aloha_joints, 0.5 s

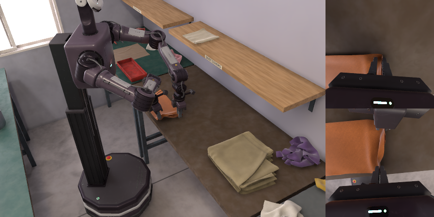R joints 70 24 -104 108 -66 -35 140, 367 -15 36, 20 11 -97, 48 -88 0, 2. L joints 78 6 -111 67 -69 -2 -7, 487 31 13, -3 6 -100, 35 -93 -7, 13. Torso joints 766. Base. Camera 541 -1471 1176, -8 80 -59, 100 5 -7
[1.367, 0.108, -1.939, 1.171, -1.202, -0.041, -0.114, 0.12, 1.215, 0.410, -1.808, 1.892, -1.148, -0.618, 2.452, 0.02, 0.766, 0.000, 0.000, 0.000]

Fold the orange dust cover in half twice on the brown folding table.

[1.368, 0.105, -1.948, 1.170, -1.221, -0.044, -0.111, 0.05, 1.215, 0.410, -1.807, 1.891, -1.149, -0.617, 2.452, 0.05, 0.766, 0.000, 0.000, 0.000]
